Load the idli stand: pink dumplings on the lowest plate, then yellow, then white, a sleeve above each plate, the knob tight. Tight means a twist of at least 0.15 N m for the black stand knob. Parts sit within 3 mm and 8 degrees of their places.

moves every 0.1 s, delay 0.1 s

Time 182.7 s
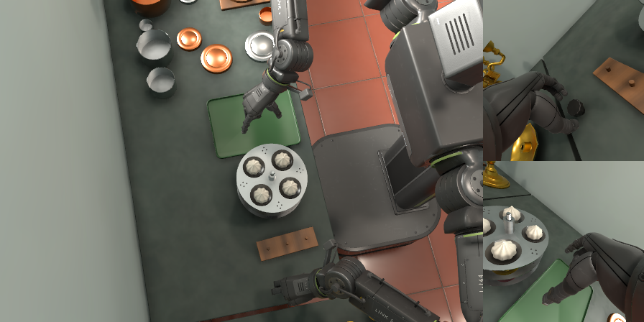C574 R510816361511597477410500457056t512493604i512586605m506536562r491534555l482533550e529757456 L528840267500600500598500519045t513488604i520431605m505431605r492466555l482468550e611772232

L499504502t500492499i500505500m500506499r500500499l500499499
L499504502t500503500i500501500m500501500r500500501l500500501
Re500500501 L499504502l500500501e495504500
L499505502
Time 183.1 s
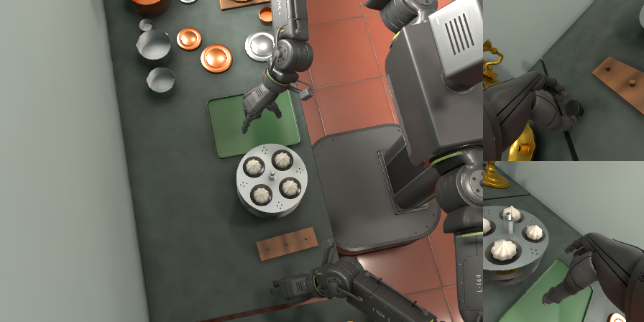C574 R510816361511597477410500457056t512493604i512586605m506536562r491534555l482533550e529757456 L528842267500600500598500519036t513483604i520435605m505435605r492466555l482467549e610772232

L499509502
L500514501
L501512501t500501500
hold
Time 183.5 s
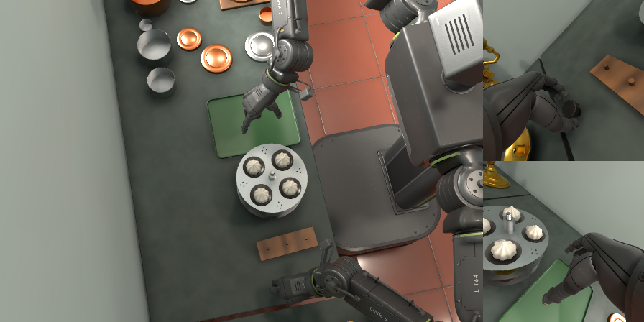C574 R510816361511597477410500457056t512493604i512586605m506536562r491534555l482533550e529757456 L527845268500600500598500519041t513487604i520434605m505434605r492466556l482467550e608773232

L501503501
Lt500497500i500503500m500503500
Lt500495500i500505500m500505500
Lt500495500
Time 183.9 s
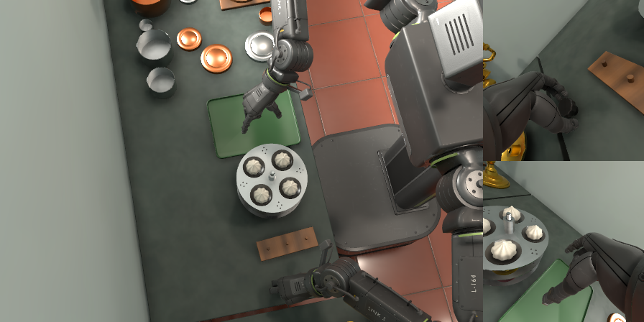C574 R510816361511597477410500457056t512493604i512586605m506536562r491534555l482533550e529757456 L527847268500600500598500519039t513487604i520435605m505435605r492466556l482467550e608774232

Lt500495500i500505500m500505500
Lt500496500i500505500m500505500
Lt500496500i500505500m500505500
Lt500501500i500505500m501500500
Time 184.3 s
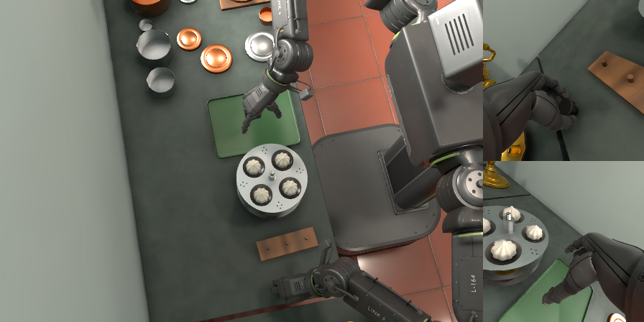C574 R510816361511597477410500457056t512493604i512586605m506536562r491534555l482533550e529757456 L527847268500600500598500519028t513482605i520441605m505441605r492466556l482467550e608774232

Lt500495499i500502499m500502499
L501499500t501486497i500504499m500505498r500500498l501500498
Lt502480495i499507498m499508497
L501497501t501485496i499506498m500507498r500500497l501500498
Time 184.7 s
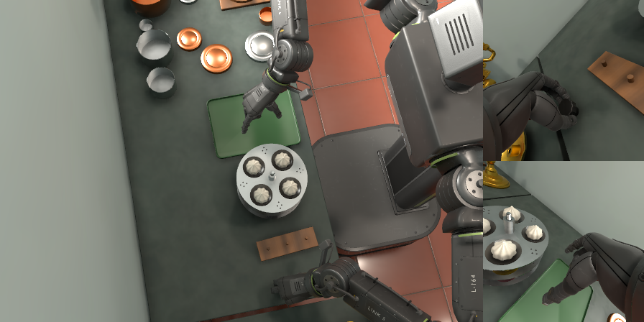C574 R510816361511597477410500457056t512493604i512586605m506536562r491534555l482533550e529757456 L527847268500600500598500519025t513480604i520442605m505442605r492466555l482467549e608774232

L500488505500498501500t501486496i499508498m500508498l501500498
L499477511500496501500t501485496i499509498r500500498
L497466522500489500500m500509497r500500498l500500498
L495460533500483500500t501484496r500500498l500500498
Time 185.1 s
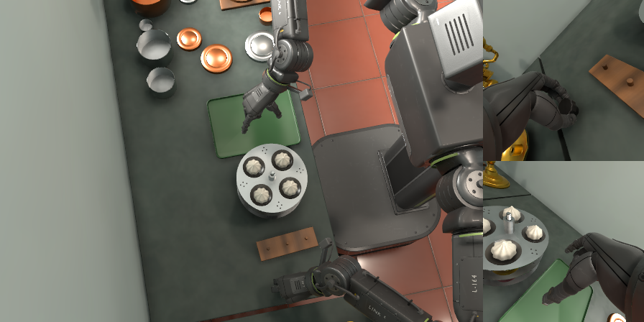C574 R510816361511597477410500457056t512493604i512586605m506536562r491534555l482533550e529757456 L527843269500600500598500522024t513480604i520443605m505442605r492466552l483467547e607773232

L493458541499478500500t501483496r500500498l500500498
L493460546500476500500t502481494i498510497m499510496r500500498l500500498e437475513
L493462549500475500500t502479494r500500498e424449526
L493463549500474500500l500499499e420422542
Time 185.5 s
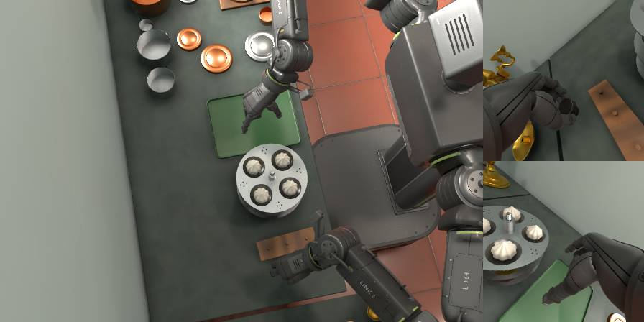C574 R510816361511597477410500457056t512493604i512586605m506536562r491534555l482533550e529756456 L524830282500600501590500544024t513479604i520443605m505443605r492467550l482467545e589765236

L493463547499474500500r500499499e425409559
L493462545498473500500l500499499e437410571
L493463545498473499500e451419578
L493464547499473499500r499499499l500499499e464429583
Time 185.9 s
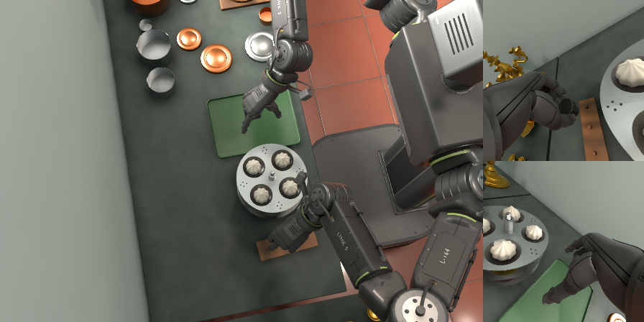C574 R510816361511597477410500457056t512493604i512586605m506536562r491534555l482533550e529756456 L522818298500600500574500567024t513479604i519443605m504443605r492466548l482466543e567738255

L493465549500474500500e476437586
L493465550500474500500e486445587
L493467552500474500500e494453588
L493470553500476500500e499464586
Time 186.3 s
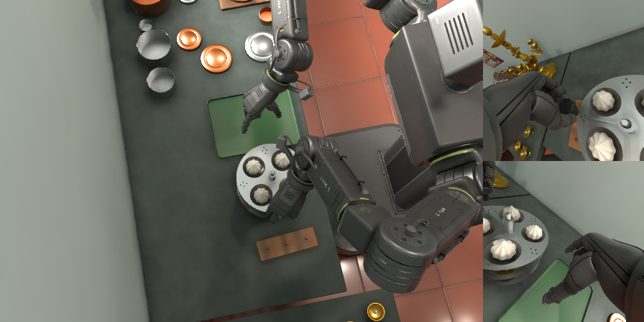C574 R510816361511597477410500457056t512493604i512586605m506536562r491534555l482533550e529756456 L519807313500600499551500586024t513479604i519443605m504443605r491465548l482465543e561719283

L494483547500482500500r500499499e498479571
L496496538501489500500e496492554
L498503523e496499532
L500504510501498500500
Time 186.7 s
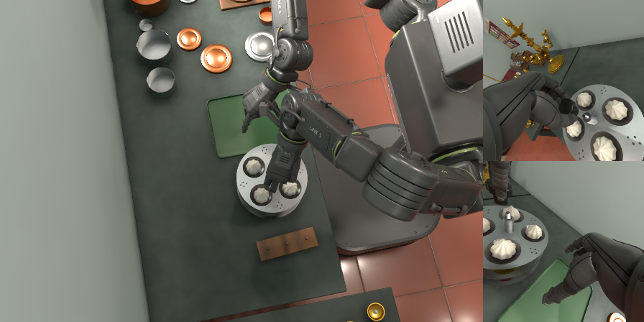C574 R510816362511597476410500457056t512493604i512586605m506536562r491534555l482533550e529756456 L517802328500600499533501594024t513479604i519443605m504443605r491464547l482465543e561713303

hold
hold
hold
L501499500
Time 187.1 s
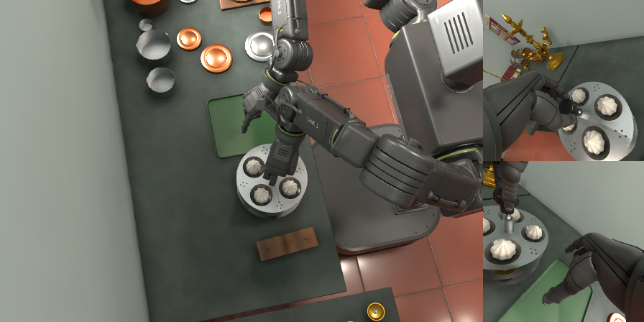C574 R510816361511597476410500457056t512493604i512586605m506536562r491534555l482533550e529756456 L517803330500600500532500595024t513479604i519443605m504443605r491464547l482465543e561713304

L500501499
L500504498
L500507498t501480494
L500509498
L501509499500506500500
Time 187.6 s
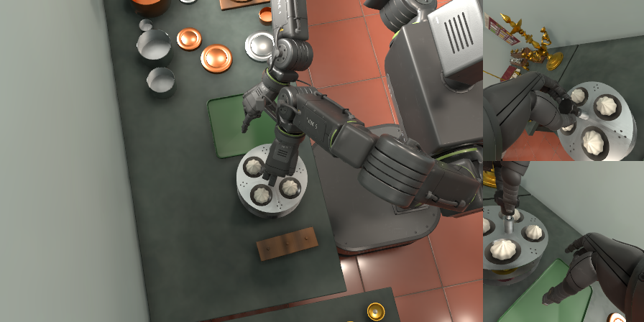C574 R510816361511597476410500457056t512493604i512586605m506536562r491534555l482533550e529756456 L516805329500600500533500595024t513479604i519443605m504443605r491464547l482465543e560714304

L501506499500518500500
L502503500500536500500
L502500500500554500500e505506451
L502500500500567500500e507513431
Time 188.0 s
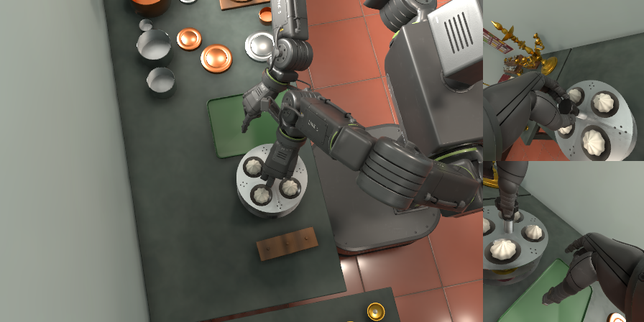C574 R510816362511597476410500457056t512493604i512586605m506536562r491534555l482533550e529756456 L516806329500600500554500584024t512479604i519443605m504443605r491464547l482465543e561714299

L502500500501574500500
L502500500501577501500e517527417
L503500500501579501500e520543412
L503500500501576501500e521553416
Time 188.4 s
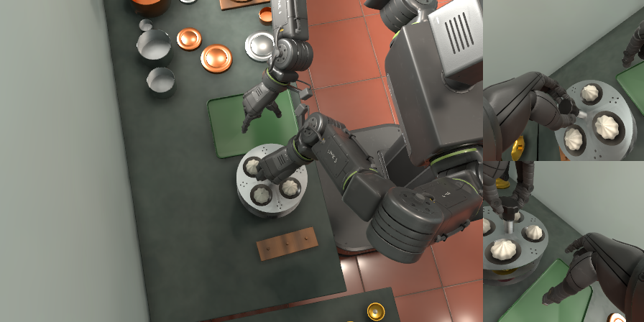C574 R510816361511597476410500457056t512493604i512586605m506536562r491534555l482533550e529756456 L517807330501600500598499520024t512479604i519443605m504443605r491464547l482465543e565722273

L503501499501572501500
L502501499501566502500
L501500499501557502500e510534468
L501500499502547502500
